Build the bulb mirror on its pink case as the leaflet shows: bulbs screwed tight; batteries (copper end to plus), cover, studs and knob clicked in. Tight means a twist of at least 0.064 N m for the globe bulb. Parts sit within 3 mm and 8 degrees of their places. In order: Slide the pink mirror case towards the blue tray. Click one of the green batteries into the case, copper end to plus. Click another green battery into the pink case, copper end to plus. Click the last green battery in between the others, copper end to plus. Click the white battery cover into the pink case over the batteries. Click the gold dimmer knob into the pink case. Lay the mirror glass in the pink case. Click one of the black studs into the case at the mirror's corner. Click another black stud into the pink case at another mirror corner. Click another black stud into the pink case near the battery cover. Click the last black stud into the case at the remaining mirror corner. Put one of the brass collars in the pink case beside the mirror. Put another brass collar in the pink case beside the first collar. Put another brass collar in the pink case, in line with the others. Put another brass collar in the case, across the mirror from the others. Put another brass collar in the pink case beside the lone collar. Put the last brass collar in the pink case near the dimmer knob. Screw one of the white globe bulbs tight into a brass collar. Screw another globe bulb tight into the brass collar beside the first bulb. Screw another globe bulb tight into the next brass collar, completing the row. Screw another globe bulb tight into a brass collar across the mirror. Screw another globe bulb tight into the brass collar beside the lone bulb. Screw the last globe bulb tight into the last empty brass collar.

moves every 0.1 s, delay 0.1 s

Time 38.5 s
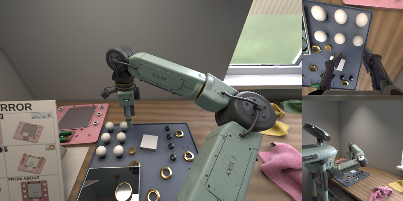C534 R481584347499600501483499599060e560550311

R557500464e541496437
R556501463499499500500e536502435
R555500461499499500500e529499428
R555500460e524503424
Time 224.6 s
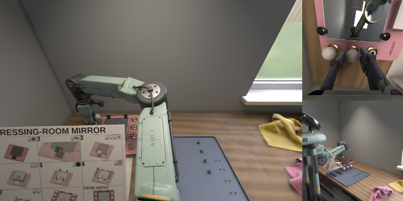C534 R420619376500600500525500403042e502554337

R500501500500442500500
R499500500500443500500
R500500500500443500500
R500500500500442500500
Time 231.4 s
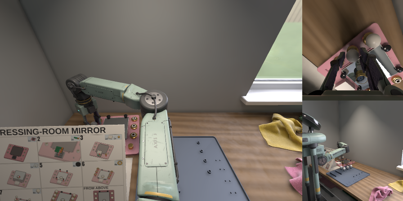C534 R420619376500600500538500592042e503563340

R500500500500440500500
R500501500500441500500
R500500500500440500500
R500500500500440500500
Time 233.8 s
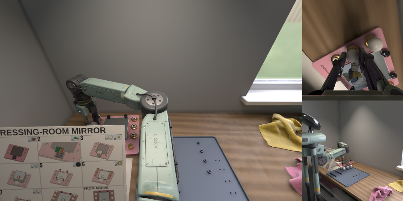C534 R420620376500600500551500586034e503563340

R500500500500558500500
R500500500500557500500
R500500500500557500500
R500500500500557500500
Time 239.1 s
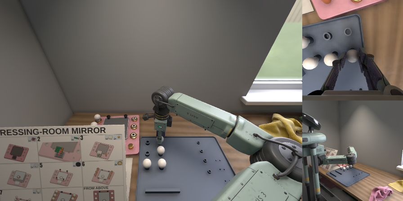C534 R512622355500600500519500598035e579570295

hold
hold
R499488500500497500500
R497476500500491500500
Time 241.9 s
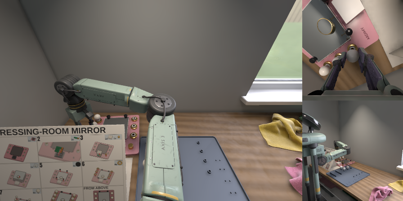C534 R421613359500600500447500415034e509566340

R501509500500486500500
R501510501500489500500
R501508501
R500507500500499500500
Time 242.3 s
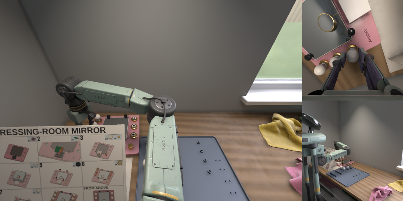C534 R422616359500600500459500409034e509568340

R500506499500504500500
R500504500500524500500
R500502500500546500500
R500502500500559500500
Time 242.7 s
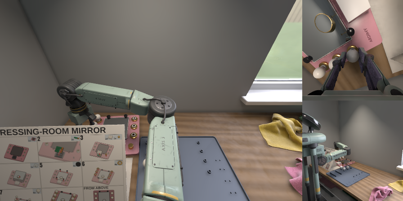C534 R422617360500600500449500414034e509569340

R500502500500562500500
R500502500500563500500
R500502500499561500500
R500502500500562500500
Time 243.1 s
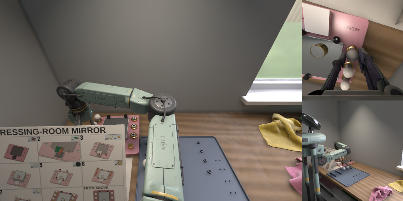C534 R422618359500600500400500493034e509565340

R500502500500563500500
R500502500500563500500
R500502500500562500500
R500502500500561500500
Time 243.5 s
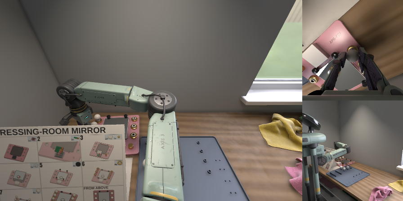C534 R421618359500600500431500573034e509561339

R500502500500561500500
R500502500500562500500e500495499
R500502500500562500500
R500502500500561500500
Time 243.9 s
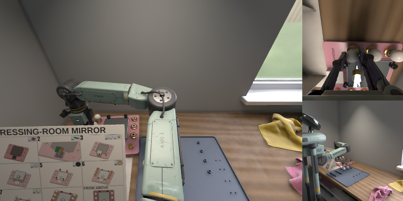C534 R421618360500600500501500600034e509559338

R500502500500561500500
R500502500500561500500
R500502500500561500500
R500502500500561500500
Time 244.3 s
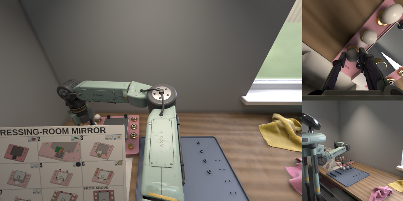C534 R421618360500600500577500563034e509555337

R500502500500562500500
R500502500500562500500e500497499
R500502500500562500500e501502500
R500502500500561500500
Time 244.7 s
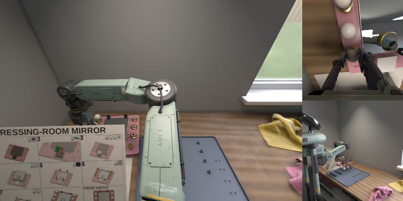C534 R422618360500600500596500471034e509552336

R500502500500562500500e501501500
R500502500500561500500e501502501
R501502500500558500500
R500502500500537500500
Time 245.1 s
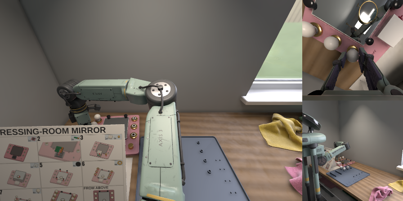C534 R422618360500600500549500413034e509551336

R500502500500516500500
hold
hold
R500500500
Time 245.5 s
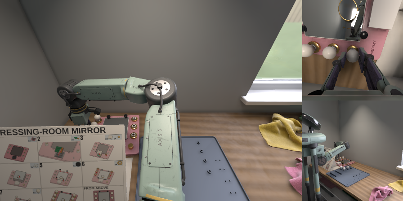C534 R422618360500600500518500402034e508549335

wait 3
R500500500500500500510
R500500500500500500508
hold
hold
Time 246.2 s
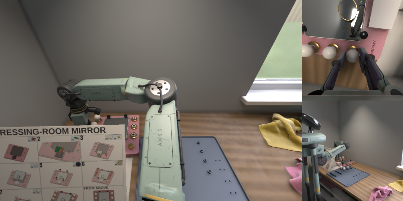C534 R422618360500600500518500402042e508549335

R500500500500498500500
R500500500500481500500
R500500500500460500500
R500500500500447500500
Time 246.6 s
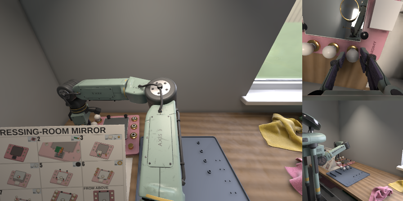C534 R422618360500600500535500406042e509551336

R500500500500444500500
R500500500500444500500
R500500500500443500500
R500501500500442500500
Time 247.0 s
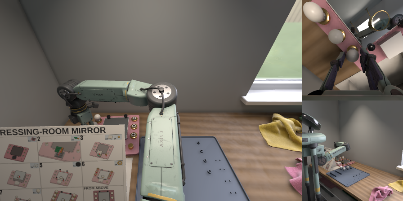C534 R422618359500600500592500460042e509556337

R500501500500443500500
R500500500500443500500
R500500500500442500500
R500500500500442500500
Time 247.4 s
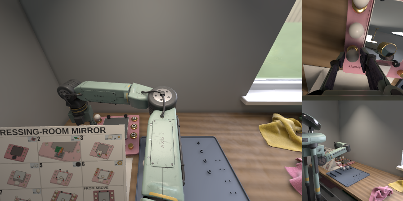C534 R422618360500600500595500531042e510559338

R500500500500442500500
R500500500500442500500
R500500500500442500500
R500500500500443500500
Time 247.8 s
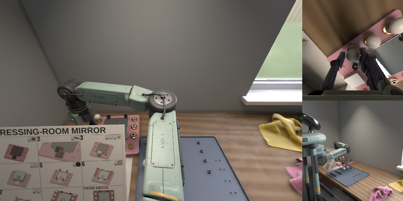C534 R422618360500600500542500591042e510562339

R500500500500443500500e499511502
R500500500500442500500
R500501500500443500500
R500500500500443500500
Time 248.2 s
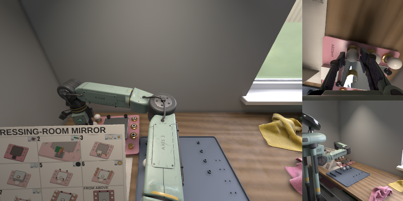C534 R422618360500600500461500592042e509566340

R500500500500443500500
R500500500500444500500
R500500500500444500489
R500500500500460500500
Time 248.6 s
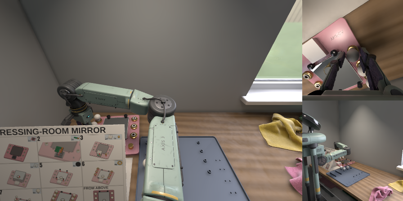C534 R422618360500600500406500535042e509568340

hold
R500500500500497500500
R500500500500501500500
R500500500500519500500
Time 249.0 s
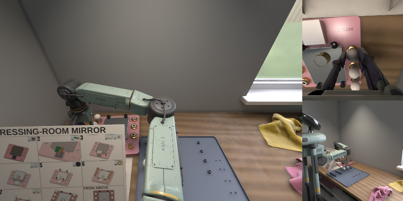C534 R422618360500600500400500500034e509569340

R500500500500541500495
R500500500500554500500
R500500500500557500500
R500500500500558500500e499497500
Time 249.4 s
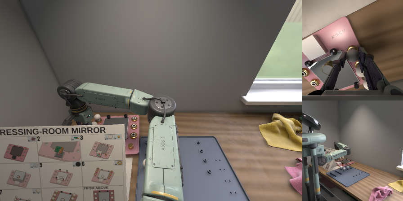C534 R422618360500600500411500546034e509568340

R500500500500558500500
R500500500500557500500
R500500500500557500500
R500500500500557500500
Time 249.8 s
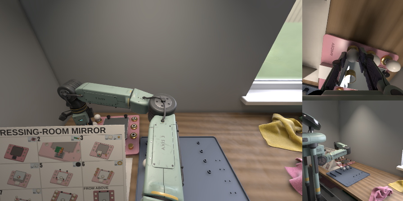C534 R422618359500600500474500597034e509566340

R500500500500558500500
R500500500500557499500
R500500500500558500500
R500500500500557500500
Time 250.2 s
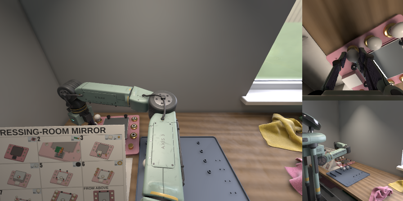C534 R422618359500600500561500579034e510562339

R500500500500558500500
R500500500500557500500
R500500500500556500500e500493498
R501500500499557500500
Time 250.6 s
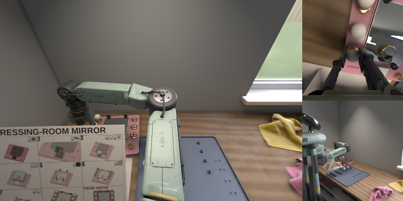C534 R421618359500600500598500518034e509558338

R501500500500558500500
R501500500500557500500
R501500500500557500500
R500500500500558500500
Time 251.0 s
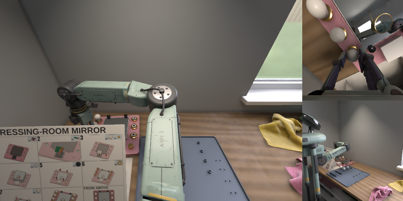C534 R422618360500600500581500442034e509554337

R501500500500555500510
R501500500500539500508
R501500500500518500500
hold
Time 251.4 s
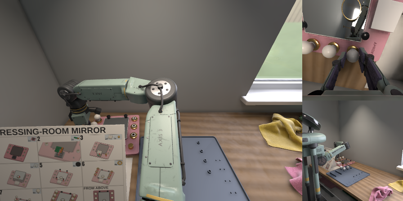C534 R422618360500600500518500402041e509549335

R500500500500498500500
R500500500500481500500e500508503
R500500500500460500500
R500500500500446500500
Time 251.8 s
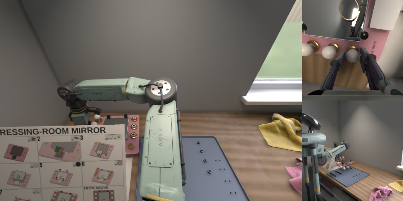C534 R422618360500600500527500404042e509550336

R500500500500444500500
R499500500500443500500
R500501500500443500500
R500501500500442500500
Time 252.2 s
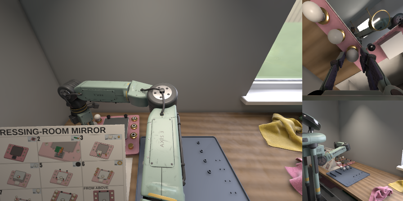C534 R422618360500600500592500460042e510556338

R500500500500442500500
R500500500501443500500
R500500500500443500500
R500500500500443500500
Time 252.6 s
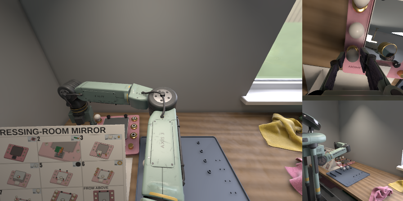C534 R422618359500600500595500532042e510559338

R499500500500442500500
R500500500500442500500
R500500500500443500500
R500500500500442500500
